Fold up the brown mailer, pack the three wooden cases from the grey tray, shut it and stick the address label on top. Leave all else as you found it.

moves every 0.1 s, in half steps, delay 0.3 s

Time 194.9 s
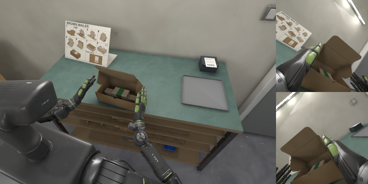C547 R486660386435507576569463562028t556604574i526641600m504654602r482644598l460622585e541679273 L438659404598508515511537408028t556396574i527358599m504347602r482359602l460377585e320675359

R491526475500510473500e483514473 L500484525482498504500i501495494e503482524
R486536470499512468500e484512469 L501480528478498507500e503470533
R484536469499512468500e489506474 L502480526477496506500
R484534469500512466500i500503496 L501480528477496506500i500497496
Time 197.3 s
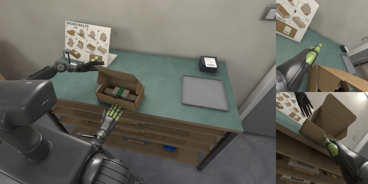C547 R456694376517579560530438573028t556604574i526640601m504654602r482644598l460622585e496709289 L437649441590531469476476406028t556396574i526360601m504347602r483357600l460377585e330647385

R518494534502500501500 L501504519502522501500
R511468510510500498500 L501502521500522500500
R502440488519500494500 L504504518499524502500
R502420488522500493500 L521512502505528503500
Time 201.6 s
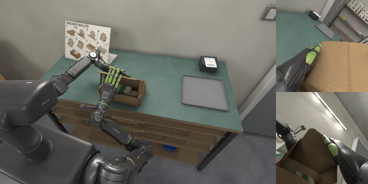C547 R464649407531537588513407534030t556604574i525645595m505654602r482645598l460624583e504694324 L463662429528542414411477460028t556396574i526360601m504347602r482357600l460377585e387645399

R504510505501498498500i502497501l501499502 L500500496497500501500r500498496l501503503
R510510503512494495500i503500498 Lr500498495l500502502
R512512506518494491500i503499498l501498502 L501500494497500501500l500499499
R511516510520496492500i501502497 Lr500498496l499498498
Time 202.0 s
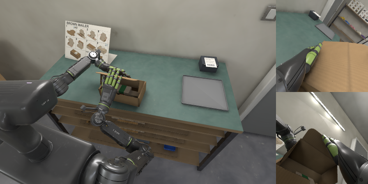C547 R464649407531535588513406532030t556604574i526645596m505654602r482645598l460624584e504695324 L463662429528542414411477460028t556396574i526360601m504347602r482357600l460378586e387645399

R506520514516498495500i499500501l499497503 L500500496497498501500r500499500l500499498
R506524514508500497500i498500501l499496505 Lr500500502l500499498
R504528513i498499503 L500500496l500499498
R503532515m500499501l501494508
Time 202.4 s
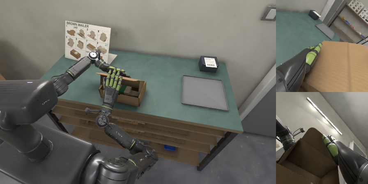C547 R465651408530521593506402520030t556604574i529644594m505654602r482645597l461626581e510695319 L463662429528541413411476460028t556396574i526360601m504347602r482355595l460378586e387646399

R503530515496498503500i500496505m501498502l502495507
R502524514i501496505r502498503l502494508 Lm501502503r500501501
Ri501496506m501498503l503493509 Li501497496
Rm501498502r503497504 Li501497495m502503504
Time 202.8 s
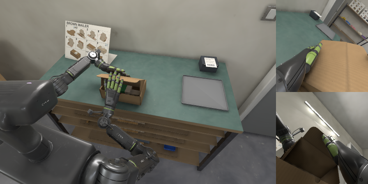C547 R466654410530514594505401513032t556604574i526648591m503655600r481646595l458627580e511695317 L462662430529541414412476459029t556396574i526359600m503345600r482354596l460376584e386645399

Ri501494507m502498503r503496505l504492510 Li501497495m502504504r501501501
Ri501491511l504492510 Li500501500m502504505
R505522516490498502500i501491511l504492510 Lr501502501l500501501
R512530520490492502500i501493508m501498502r502497504l504491510e521490495 Lm503505505r501502502
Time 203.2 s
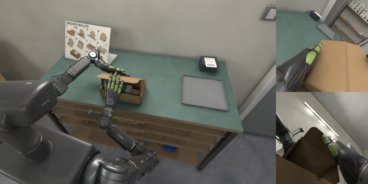C547 R466655410530513594505401512032t556604574i526649590m504654601r482647595l458626581e511695317 L462662430529542414412476459029t556396574i527359600m503344599r482354596l460376583e386645399

R516538522488490501500i501493508e530488491 Li500497497m503505506l500501502
R514536521490492502500i500494506 Li499497496r501501501l500501502
R508530515i499497503m499501499r499501499l501492506 Li498497496m503505505r501502502
R504528509495498502500i499502498m499501498r498502497l500494505 Li498498496m502504505r500502502
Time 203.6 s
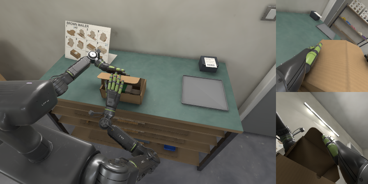C547 R467657410528513595505401512029t556604574i527644597m505653603r483644598l460624584e513695316 L462662430529542414412476459029t556396574i527360601m503345600r482355596l460377584e386645399

R502522505495498502500i499505495l500496503 Li499497496m502504505r500502503
R503512504i500505495m500501499l500498502 Li499497495m501505505r500503503
R502504501l500499502 Li499497495m501503503r499502502
Ri500501498l499499501 Lm501503503r499501501l500500499
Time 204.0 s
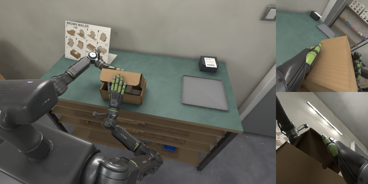C547 R469664414525517595504401516026t556604574i527638602m505653603r483644599l462618590e515694315 L462662430530541414412476459029t556396574i527358599m505346601r483356598l460377586e385646399

Rl499499501 Li501498497m501504504r499500501
R500500500 L501500494503504499500r499500501
R501504498497498501500l499500500 L501504494513502496500m500505505
R502510496496496503500 L501508494523502494500i500499499r499500500
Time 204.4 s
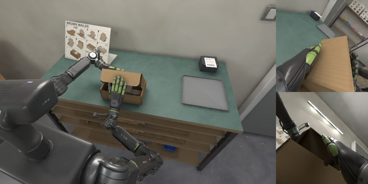C547 R469666415525518595504402518029t556604574i527643597m504654602r482645597l462620589e515694315 L463662430530541414412476459029t556396574i526357598m505346601r483356598l460378586e385646399

R504512497496496503500 L499510497528502494500i500501500r500499499
R505510496496496503500 L501510498531502493500i500500499m500504504
R505510496496496503500l499498502 L500510500531500493500i500499498m500502503
R502512496494496503500 L503508499526500493500m500501501
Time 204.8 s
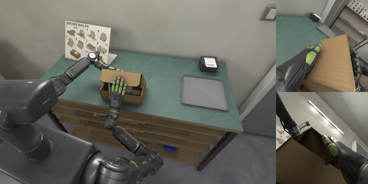C547 R469667414523520595504402519029t556604574i527643597m505654602r482645597l461622586e515695314 L463664430530550419411484457028t555396574i527357598m505348603r482356599l460378585e381649399

R500514496488498505500 L506506497523502494500i500499499r500500499e484502501
R500512491484500505500i500499501l499498502 L510504494522504496500m501500500
R499510484477500506500i500499502 L509500491519504499500
R497510480471500508500i500499502 L507500490515502497500
